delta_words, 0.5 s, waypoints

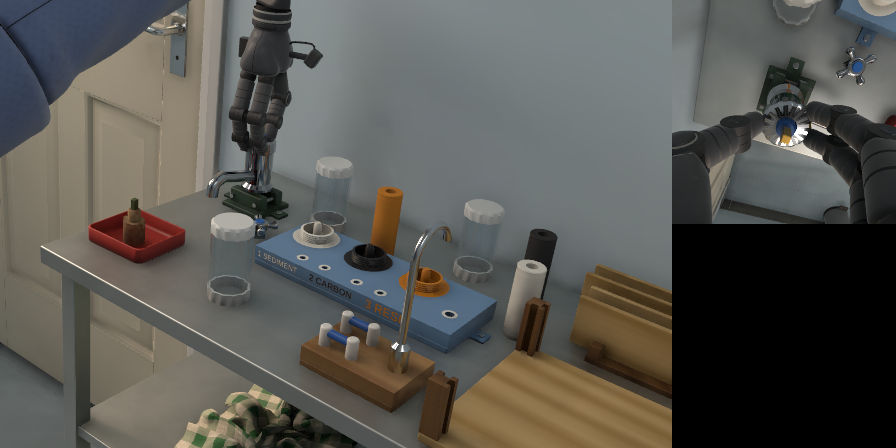R -66 485 1370, 0 100 0, -37 0 -93, 38, tips 0 -30 176, 15 30 178, -15 30 178. Camera 1425, 5 42 91, 99 -11 0

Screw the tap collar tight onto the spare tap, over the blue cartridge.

R near 2 cw 59 close 14t500533485i500470489m500473491
